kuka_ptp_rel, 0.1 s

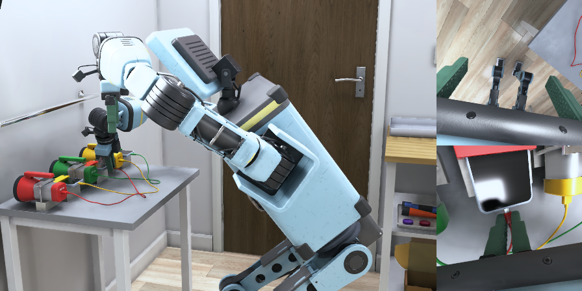R joints 138 53 -101 96 -98 105 -120, 547 -395 61, -7 -39 -92, -32 -86 39, 8. L joints 163 23 -88 82 -58 109 -114, 491 106 322, 0 0 -100, 0 -100 0, 110. Torso joints 241. Base. Camera 381 1585 621, -11 -96 -24, -99 12 -1

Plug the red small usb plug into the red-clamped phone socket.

R: PTP_REL {A1 -0.05, A2 0.24, A3 -0.03, A4 0.14, A5 -0.10, A6 -0.08, A7 -0.08}
R: GRIP(0.0)
